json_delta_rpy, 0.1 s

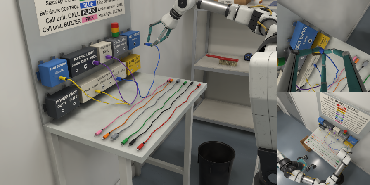R 754 -477 209, 64 3 -76, -76 -3 -65, 15, tips 0 -24 200, 7 4 198, -8 5 198. Base. Camera -56 759 584, 54 -73 -41, -81 -58 -4

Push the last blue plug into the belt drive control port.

{"arm": {"position": {"x": 8.3, "y": 0.6, "z": -0.4}, "grip": 0.06}}
